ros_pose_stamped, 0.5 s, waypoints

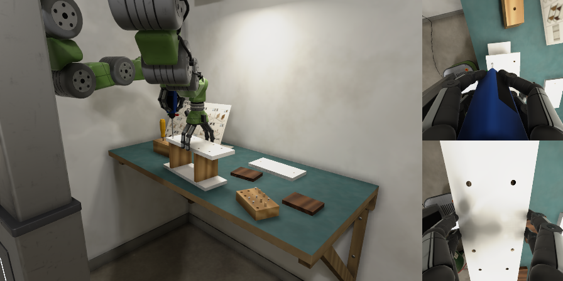R 578 126 161, 1 0 -100, 98 -21 1, 113, tips 18 -65 147, 18 64 148, -18 64 147, -18 -65 147. L 569 271 301, 0 0 -100, 94 -34 0, 18, tips 20 16 145, 18 -18 145, -18 -17 145, -18 17 145. Base. Camera -273 -617 503, 75 59 -28, 62 -79 0
right_pose: {position: {x: 0.5781, y: 0.1261, z: 0.1612}, orientation: {x: 0.777, y: 0.629, z: 0.006, w: 0.002}}
right_gripper: {position: 0.1129}
right_thumb: {thumb_x: 0.0179, thumb_y: -0.0651, thumb_z: 0.1474}
right_index: {index_x: 0.0184, index_y: 0.0639, index_z: 0.1475}
right_middle: {middle_x: -0.0184, middle_y: 0.0638, middle_z: 0.1471}
right_ring: {ring_x: -0.0184, ring_y: -0.0648, ring_z: 0.1473}
left_pose: {position: {x: 0.5687, y: 0.2710, z: 0.3006}, orientation: {x: 0.818, y: 0.576, z: -0.001, w: 0.002}}
left_gripper: {position: 0.0177}
left_thumb: {thumb_x: 0.0201, thumb_y: 0.0157, thumb_z: 0.1446}
left_index: {index_x: 0.0184, index_y: -0.0180, index_z: 0.1452}
left_middle: {middle_x: -0.0184, middle_y: -0.0174, middle_z: 0.1455}
left_ring: {ring_x: -0.0184, ring_y: 0.0175, ring_z: 0.1455}
base: {forward: 0.0000, left: 0.0000, turn_left: 0.000}

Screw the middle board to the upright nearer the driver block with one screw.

right_pose: {position: {x: 0.5765, y: 0.1258, z: 0.1524}, orientation: {x: 0.777, y: 0.629, z: 0.002, w: 0.001}}
right_gripper: {position: 0.0978}
right_thumb: {thumb_x: 0.0185, thumb_y: -0.0230, thumb_z: 0.1467}
right_index: {index_x: 0.0174, index_y: -0.0011, index_z: 0.1395}
right_middle: {middle_x: -0.0174, middle_y: -0.0092, middle_z: 0.1341}
right_ring: {ring_x: -0.0194, ring_y: 0.0062, ring_z: 0.1373}
left_pose: {position: {x: 0.5680, y: 0.2717, z: 0.2806}, orientation: {x: 0.822, y: 0.570, z: -0.001, w: 0.002}}
left_gripper: {position: 0.0031}
left_thumb: {thumb_x: 0.0184, thumb_y: -0.0172, thumb_z: 0.1244}
left_index: {index_x: 0.0184, index_y: 0.0284, index_z: 0.1124}
left_middle: {middle_x: -0.0144, middle_y: 0.0302, middle_z: 0.1110}
left_ring: {ring_x: -0.0184, ring_y: -0.0303, ring_z: 0.1117}
base: {forward: 0.0000, left: -0.0001, turn_left: 0.000}
